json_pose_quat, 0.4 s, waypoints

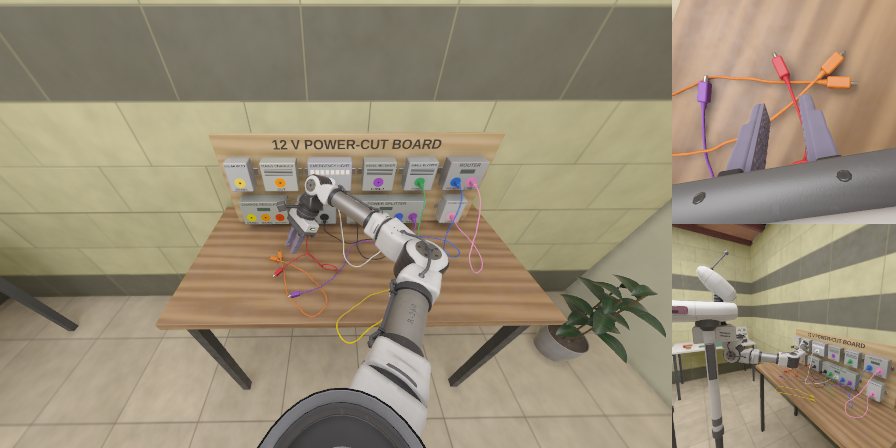R 764 180 898, -30 41 -86, 80 60 1, 27. Base. Camera 255 5 1438, 76 4 -65, 6 -100 0
{"arm": {"position": [0.764, 0.180, 0.898], "rotation": [0.236, -0.428, -0.864, -0.121], "gripper": 0.027}, "base": [0.000, 0.000, 0.000]}

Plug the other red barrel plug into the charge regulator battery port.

{"arm": {"position": [0.750, 0.214, 0.879], "rotation": [0.248, -0.290, -0.921, -0.084]}}
